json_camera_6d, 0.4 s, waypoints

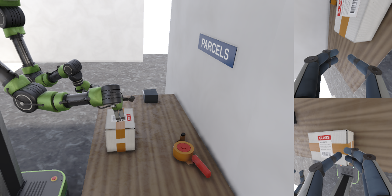R -129 89 983, 10 68 73, 17 71 -68, 5, tips 0 -11 145, 12 10 146, -12 11 147. L -284 -7 1197, 72 47 51, -61 78 15, 22, tips 0 20 145, 12 -19 146, -12 -19 146. Base. Camera 744, 3 -90 -43
{"right": {"position": [-0.129, 0.089, 0.983], "rotation": [0.980, -0.191, 0.048, 0.172, 0.710, -0.683], "gripper": 0.005, "thumb": [0.000, -0.011, 0.145], "index": [0.012, 0.010, 0.146], "middle": [-0.012, 0.011, 0.147]}, "left": {"position": [-0.284, -0.007, 1.197], "rotation": [0.324, 0.421, -0.847, -0.608, 0.779, 0.155], "gripper": 0.022, "thumb": [0.000, 0.020, 0.145], "index": [0.012, -0.019, 0.146], "middle": [-0.012, -0.019, 0.146]}, "base": [0.000, 0.000, 0.000]}

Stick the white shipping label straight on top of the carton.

{"right": {"position": [-0.098, 0.099, 0.901], "rotation": [0.981, -0.190, 0.049, 0.171, 0.708, -0.685], "gripper": 0.005, "thumb": [0.000, -0.011, 0.146], "index": [0.012, 0.010, 0.147], "middle": [-0.012, 0.011, 0.147]}, "left": {"position": [-0.295, -0.072, 1.261], "rotation": [0.455, 0.393, -0.799, -0.508, 0.852, 0.130], "gripper": 0.022, "thumb": [0.000, 0.020, 0.145], "index": [0.012, -0.019, 0.146], "middle": [-0.012, -0.019, 0.146]}, "base": [0.000, 0.000, 0.000]}
